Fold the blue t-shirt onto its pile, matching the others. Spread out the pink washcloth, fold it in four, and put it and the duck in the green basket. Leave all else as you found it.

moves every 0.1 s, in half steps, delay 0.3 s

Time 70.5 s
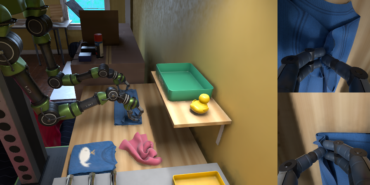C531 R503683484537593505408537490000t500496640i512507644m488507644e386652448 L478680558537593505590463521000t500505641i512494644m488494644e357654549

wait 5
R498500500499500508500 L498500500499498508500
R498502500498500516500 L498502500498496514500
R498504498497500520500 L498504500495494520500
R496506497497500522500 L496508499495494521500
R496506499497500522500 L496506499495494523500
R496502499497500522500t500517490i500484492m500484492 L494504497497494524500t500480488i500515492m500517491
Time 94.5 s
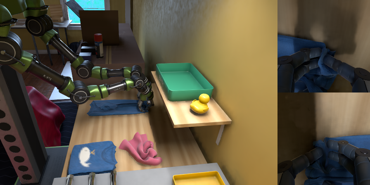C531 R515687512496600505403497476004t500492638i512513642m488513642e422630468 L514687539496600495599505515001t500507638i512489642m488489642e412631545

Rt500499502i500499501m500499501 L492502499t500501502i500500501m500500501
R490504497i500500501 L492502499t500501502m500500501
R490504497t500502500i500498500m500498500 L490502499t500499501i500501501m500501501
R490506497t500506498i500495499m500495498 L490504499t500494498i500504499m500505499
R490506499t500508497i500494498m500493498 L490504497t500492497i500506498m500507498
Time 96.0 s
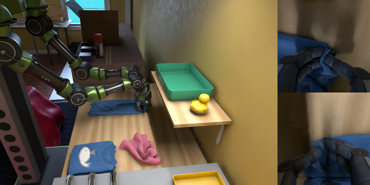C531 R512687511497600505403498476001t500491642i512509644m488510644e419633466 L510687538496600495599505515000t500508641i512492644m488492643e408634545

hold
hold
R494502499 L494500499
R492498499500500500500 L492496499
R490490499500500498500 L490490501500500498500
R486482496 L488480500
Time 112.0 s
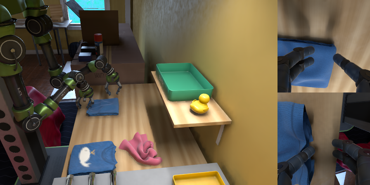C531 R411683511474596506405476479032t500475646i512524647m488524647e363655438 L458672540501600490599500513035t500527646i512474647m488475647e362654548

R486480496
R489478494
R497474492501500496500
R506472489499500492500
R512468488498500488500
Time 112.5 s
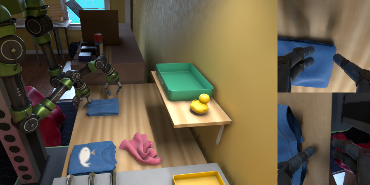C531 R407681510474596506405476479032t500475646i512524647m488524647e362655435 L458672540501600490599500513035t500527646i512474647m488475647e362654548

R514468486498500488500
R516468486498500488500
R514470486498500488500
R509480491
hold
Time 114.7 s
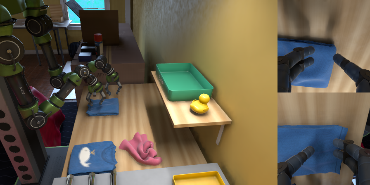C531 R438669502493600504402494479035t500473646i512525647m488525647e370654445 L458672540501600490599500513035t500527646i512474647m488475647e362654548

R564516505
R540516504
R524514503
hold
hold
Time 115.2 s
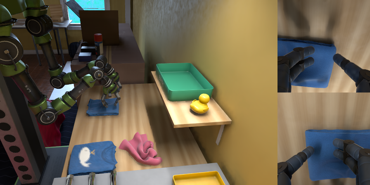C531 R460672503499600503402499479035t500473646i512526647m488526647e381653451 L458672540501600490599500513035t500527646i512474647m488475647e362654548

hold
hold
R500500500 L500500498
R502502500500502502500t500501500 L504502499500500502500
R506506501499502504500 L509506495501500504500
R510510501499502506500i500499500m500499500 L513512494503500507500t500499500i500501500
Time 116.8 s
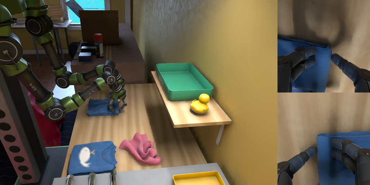C531 R468682504485599501403485482027t500477645i512522646m488522646e390650456 L464682537486599494598515513028t500522645i512478646m488477646e373652546

R498504500i500500501 L498506500
hold
hold
Li500500499
hold
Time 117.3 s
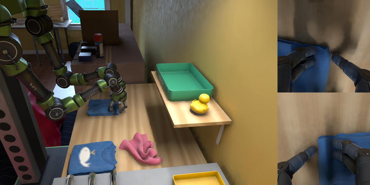C531 R468686504482598500403483483029t500476645i512522646m488522646e390649456 L464686537483598495598517513029t500524645i512477647m488477647e374651546

Rt500502500i500498499m500498500 Li500501500m500501500
Rt500504499i500495498 Lt500496499i500504500m500504499
R496502499500500502500t500502500i500497499m500497500 L496500497500500502500t500497500i500502500m500504500
R494502499t500504499i500496499m500497499 Lt500495499i500503499m500504499
R494502499501500504500t500511496i500490497m500491497 L494502499499500504500t500487496i500510497m500511497
Rt500501500i500499500m500499500 L494502499t500477490i500518494m500519493
R496502497499500504500t500511497i500491498m500491498 L494502499499500504500t500474486i500522491m500523490
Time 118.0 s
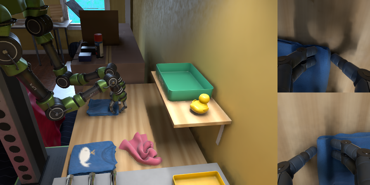C531 R468686504482598500403482483024t500479645i512520646m488520646e391649456 L464686537483598495597518513025t500521645i512480646m488479647e374651546

R494502497t500519491i500484494m500484494 Lt500479489i500519493m500520492
R494502499499500504500t500526486i500479491m500478491 L496502499499500504500
R494502499t500522488i500480492m500480492 L494502499t500480489i500518492m500519492
R494502499 Li500519492m500520492
R494502497500500502500 L494502499500500502500
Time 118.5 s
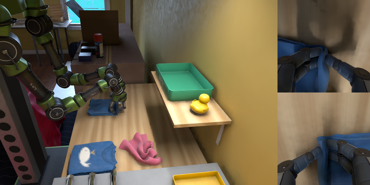C531 R467686504479598500404479483004t500491641i512512644m488512644e391649456 L463686537480598494597521513004t500509641i512488644m488488644e374651546

R492502497m500480491 L494500499t500479488i500519491
R492502497 L492500499
R492502499 L492502499m500519491
R492502499i500481491 L492502499
R492502499 L492502499
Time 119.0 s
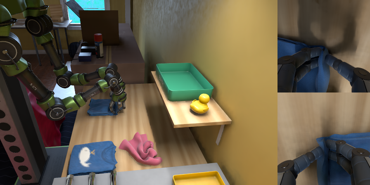C531 R466686504477597500404478483003t500491641i512511644m488511644e391649456 L462686537478597494597523513004t500509641i512488644m488489645e375651546

hold
hold
hold
L498500500
R498494498e500492500 L498492500e500492500
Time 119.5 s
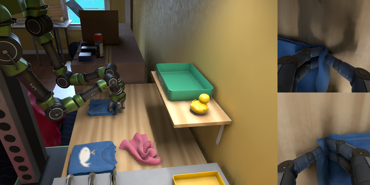C531 R465686504477597500404478483003t500491641i512510644m488511644e390650456 L461686537478597494597523513004t500509641i512488644m488489645e374651546

R498480498e500478500 L496478499e500478500
R498460500e500462500 L496460499e500462500
R498444500t500521488e502452502 L498444500e502452500
R498436500e504448503 L498438500e504448499
R498442500e502448502 L498442500e504448499
R498446500e502448500 L498446500e502448500
R498450500e502448500 L500448500e502448500
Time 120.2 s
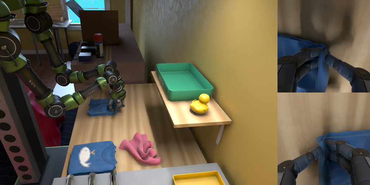C531 R465680504477597500404478483003t500491641i512510644m488511645e390644456 L461680537478597494596523513004t500509641i512488644m488489645e374646546

R498448500e502448500 L500448500e502448500
R498450498e502448500 L498450500e502448500
R498454498e500448500 L498454500e500450500
R498466500e498456500 L498466498e498456500
R498482500
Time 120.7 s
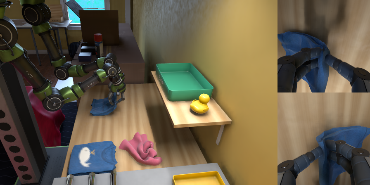C531 R465668504477597500404478483003t500491641i512510644m488511645e391633456 L461668537478597494597523513004t500509641i512488644m488489645e374635546

hold
L498498500
hold
hold
hold
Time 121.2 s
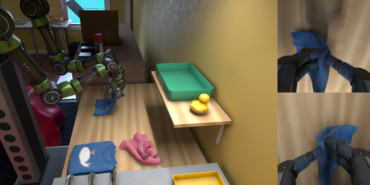C531 R465662504477597500404477483003t500491641i512510644m488511645e390625456 L461662536478597494597523513004t500509641i512488644m488489645e374627546

R498496500 L498496500
R498494500500500498500 L498494500500500498500
R498488500501500496500 L498488500501500496500
R498484500501500494500 L498484500501500494500
R498476500501500494500 L498476500501500494500
R498470500501502492500 L498472500501500492500
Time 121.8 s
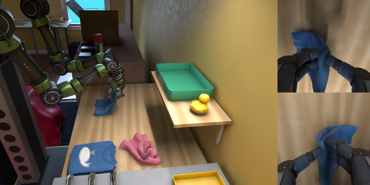C531 R465661504477597500404478483003t500491641i512510644m488511645e390625456 L461661537478597494597522513004t500509641i512488644m488489645e374627546

R498464500501502490500 L500464498501498490500
R500460498502502488500 L500460498502498488500
R500454498502502486500 L500452498502498486500
R502448498502502486500 L502448500504498484500
R502444500502500484500 L502442500502498484500
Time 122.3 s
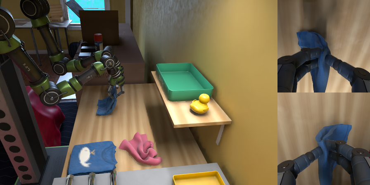C531 R466656504483599501403483483003t500491641i512510644m488511644e389625456 L461656537483598494598517514004t500509641i512488644m488489645e372627546

R504440499502500484500 L504440499502498484500
R506440499503502482500 L504440499503498482500
R508440497503502482500 L507440497503498482500
R508440497501502482500 L509442495503498482500
R511442495501502482500 L511442495503498482500t500478488
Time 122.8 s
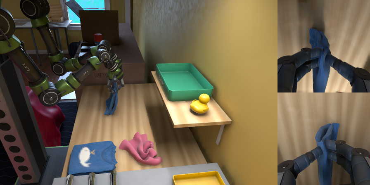C531 R467645504494600503401495484003t500491641i512510644m488511644e388626456 L462645537495600496599506515004t500510641i512489644m488489645e371627546

R513442494503502482500 L513442494503498482500
R515444492503502482500 L515442492503498482500
R520448487502502484500 L518448488502496484500m500520491
R522454485502502484500t500522488 L521452483502498484500
R525462481502502486500 L523462479502498486500i500519492
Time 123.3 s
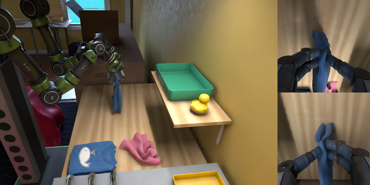C531 R470632503508600504401509485003t500491641i512510644m488511644e389625457 L465632536509600498598492517004t500510642i512489644m488489645e373627545

R523470479502500488500 L523470479502498488500
R522478477 L521480479t500477487
R520486477m500480491 L519484479
R517492480 L517490480
R512496484 L512494484
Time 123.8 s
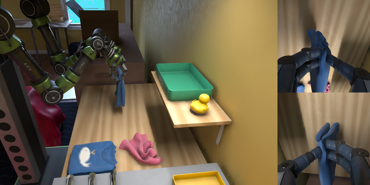C531 R475622500519598506403520487003t500490642i512510644m488511644e391625457 L471622532520598500596481518004t500510642i512489644m488489645e377626543

R508496489t500523487 L508498489
R503496492 L503498492
hold
hold
hold
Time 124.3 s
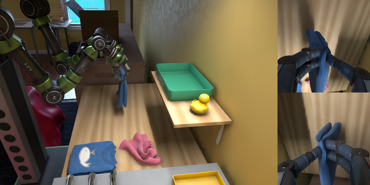C531 R479621496520598506403521487003t500490642i512510644m488510645e393624456 L475620528521598500596479519004t500510642i512489644m488489645e381624541

hold
hold
hold
hold
L496498501
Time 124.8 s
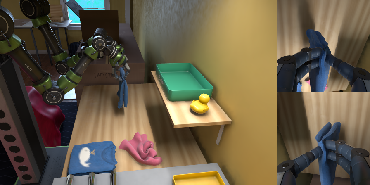C531 R480620495520598506403521486003t500490642i512510644m488510645e393624456 L475620528521598500596479519004t500510642i512489644m488489645e381624541

hold
hold
hold
hold
hold
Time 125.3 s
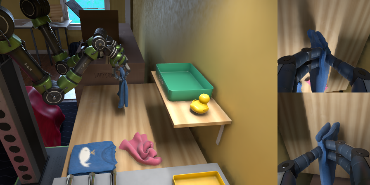C531 R480620495520598506403521486003t500490642i512510644m488510645e393624456 L475620528521598500596479519004t500510642i512489644m488489645e381624541

B500497500
B499490500
B497480500
B495470500
L498498488 B494461499
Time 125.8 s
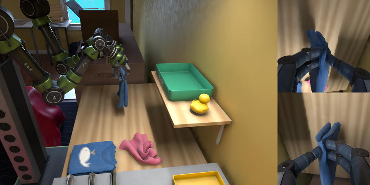C531 R480620495520598506403521486003t500490642i512510644m488510645e393624456 L475620528521598500596479519004t500510642i512489644m488489645e381624541

B494454499
B493447499
B492442500
B491438500
B491435499
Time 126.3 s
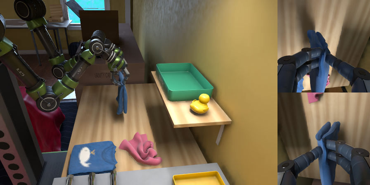C531 R479620477520598506403521487003t500490642i512510644m488510645e393624438 L475620510521598500596479519004t500510642i512489644m488489645e381624523

B490433499
B490432499
R498500498 B491433499
L498498500 B492436500
B492441500
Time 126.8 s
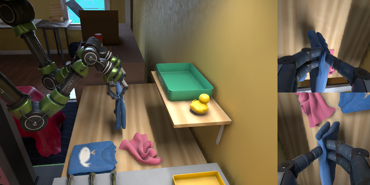C531 R479620443520598506403521487003t500490642i512510644m488510645e393624404 L475620476521598500596479518004t500510642i512489644m488489645e381624489

B492446499
B493452499
B494460500
B495468500
B497477499
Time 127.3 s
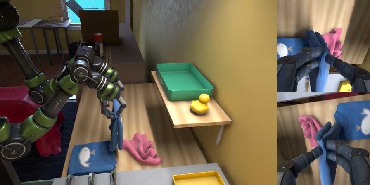C531 R479621408520598506403521487003t500490642i512510644m488510645e392624370 L475620441521598500596479518004t500510642i512489644m488489645e381624455

B498486500
hold
hold
hold
hold
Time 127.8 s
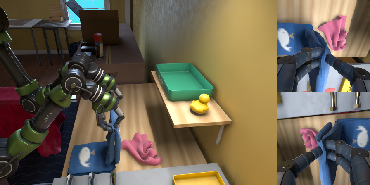C531 R479620392520598506403521487003t500490642i512510644m488510645e392624354 L474620424521598500596479518004t500510642i512489644m488489645e381624439

hold
hold
hold
hold
hold
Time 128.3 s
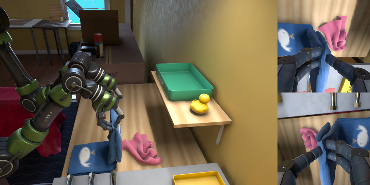C531 R479620393520598506403521487003t500490642i512510644m488510645e392624354 L474620425521598500596479518004t500510642i512489644m488489645e381624439

hold
hold
hold
R498500500 L498500500
R500502500 L500502502
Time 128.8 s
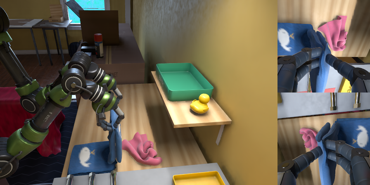C531 R479620392520598506403521487003t500490642i512510644m488510645e392624354 L474620425521598500596479518004t500510642i512489644m488489645e381624439

R504508503 L504508503
R507512505500500502500 L507512505500502502500
R509518507 L509518507
R511524508500502502500 L511524508500502502500
R511530508502502502500 L511530508500502502500i500519491
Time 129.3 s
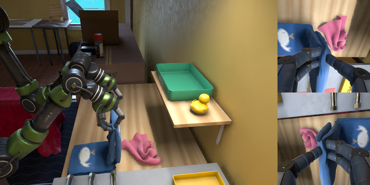C531 R479621392520598506403521487003t500490642i512510644m488510645e392624354 L475621425521598500596479518004t500510642i512489644m488489645e381624439

R509534505501502504500 L509534507500502502500
R506538503 L505538505500502502500
R502540500 L502540502
R498544500500500498500 L498544500
R496546499 L496546499500500498500
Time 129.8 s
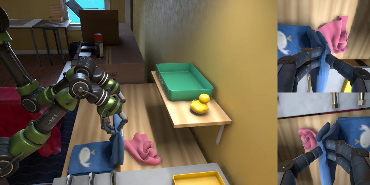C531 R482627394518598506402518488003t500490642i512510644m488510645e392624354 L477627427519598499597482516004t500510642i512489644m488489645e380624440

R494542499 L494542499
R492534499501500496500 L492534499501500496500
R484524498501500492500 L486524498501500492500
R474516496502500488500 L476516497502500488500
R462510495502500486500 L462510495502500486500
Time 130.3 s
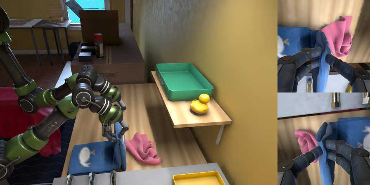C531 R482637394518598506402518488003t500490642i512510644m488510645e388625351 L478637427519598499597482516004t500510642i512489644m488489645e375626441

R452506493502500486500 L452506493502500486500
R451506493502500486500 L449508493500500486500
R452508493502500486500 L452510493502500486500
R456512494502500486500 L454512493502500486500
R456514494502500488500 L456514494502500488500
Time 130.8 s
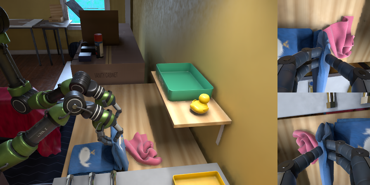C531 R477641394525597507404526488003t500490642i512510644m488510645e379628347 L472641426526597500595474516004t500510642i512489644m488490645e365629443

R458516494502500488500 L458514494502500488500
R458516494502500488500 L458516494502500488500
R458518494502502488500 L460518494502500486500
R458518494502500488500 L460520494502500488500
R460520494502500488500 L460520494502500488500
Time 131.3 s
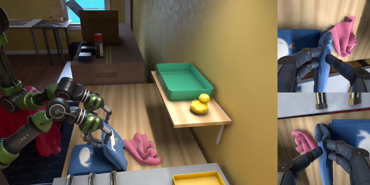C531 R467644392535593508407535489003t500490642i512510644m488510645e366630339 L462644425535593501592465515004t500510642i512490644m488490645e350630446

R462522495502500488500 L462520495502500488500
R466520495502500488500 L464520495502500488500
R470518496501500490500 L470520496501500490500
R476516497501500492500 L474516496501500492500
R480514497501500494500i500482491 L480514497501500494500
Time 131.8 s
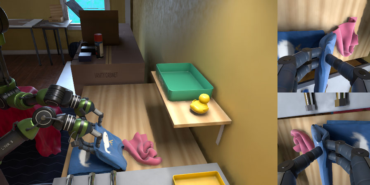C531 R459648391543590509411544490003t500490642i512509644m488510645e355629331 L454648424544590503589456515004t500510642i512490644m488490645e337629452

R486510498501500494500 L486508498501500494500
R490506499 L490506499
R494502499
hold
hold
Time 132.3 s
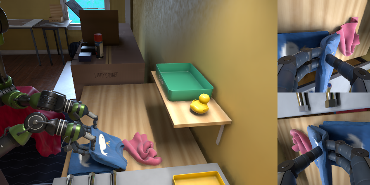C531 R454652390548587510414549490002t500490642i512509644m488510645e350628325 L449652423549587504586451514004t500511642i512490644m488490645e330628456

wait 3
R496500499 L496500499
R492504499500500498500 L492504499500500498500
R484508498501500496500 L484508498501500496500
R478512497501500494500 L478512499501500494500
R470518498501500492500 L472516498501500492500t500476486
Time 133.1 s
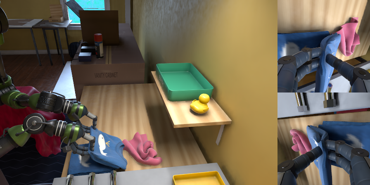C531 R453652390549587510414550490002t500490642i512509644m488510645e350628324 L448652423550586504585450514004t500511642i512490644m488490645e330627456

R468522497501500490500 L468520497501500490500
R466524497501500490500 L466524497501500490500
R466524497503500490500 L466526497499500490500
R466526495503500490500 L468528497499500490500
R468528495501500490500 L468528495501500490500
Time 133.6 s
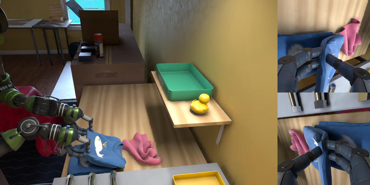C531 R448656390554584511417554491002t500490642i512509644m488510645e347627319 L443656423554584505583445514004t500511642i512490644m488490645e325626461

R470530496501500490500 L470528496501500490500
R472530496501500490500 L470530496501500490500
R472532496501500490500 L472532496501500490500
R474532496501500490500 L472532496501500490500
R474532496501500492500 L474532496501500490500
